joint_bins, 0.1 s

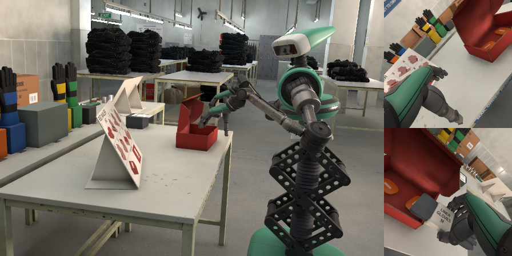R joints 38 38 -27 132 25 -98 43, 483 -155 936, 11 0 -99, 99 1 11, 54, tips 16 11 124, 20 80 125, 4 79 125, -13 79 121, -27 82 109. L joints -24 52 44 140 67 -69 5, 400 334 942, 17 -4 -98, -95 26 -17, 96, tips 15 12 123, 21 -106 124, 4 -106 125, -13 -107 122, -28 -104 102. Torso joints 215. Base. Camera 77 1966 1305, 25 -95 -21, -96 -26 5

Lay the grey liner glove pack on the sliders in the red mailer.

133 118 115 127 118 123 133 104 128 128 128 128 128 128 128 128 128 128 128 128 128 128 128 128 128 128 128 128 128 128 255 128 128 128 128 128 128 128 128 128 128 128 128 128 128 128 128 128 128 128
